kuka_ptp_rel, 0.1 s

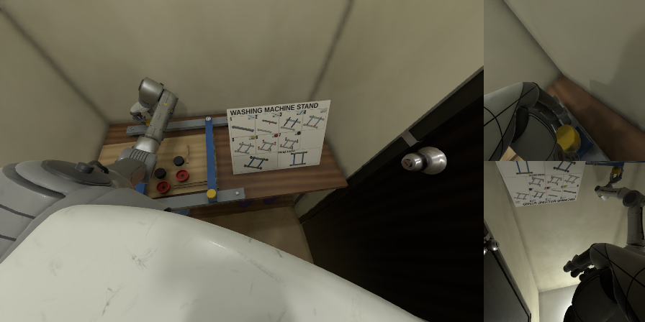R joints -58 13 -19 94 -10 101 -120, 80 -290 192, 44 -35 82, 52 85 9, 104, tips 9 -10 133, 25 112 135, 7 113 135, -11 113 131. L joints 22 33 12 65 -12 -95 88, 523 708 81, 0 1 -100, 30 -95 -1, 37, tips 14 -24 134, 25 -77 135, 7 -77 135, -11 -43 71. Torso joints 855. Base. Camera 114 28 719, 49 20 -85, 38 -93 0

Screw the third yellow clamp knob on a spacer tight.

L: PTP_REL {A1 -0.12, A2 0.00, A3 0.02, A4 0.20, A5 0.08, A6 0.09, A7 -0.19}
L: GRIP(33.3)
L: SET_thumb({thumb_x 0.6, thumb_y -3.2, thumb_z 0.0})
L: SET_index({index_x 0.0, index_y 2.5, index_z 0.0})
L: SET_middle({middle_x 0.0, middle_y 2.5, middle_z 0.0})
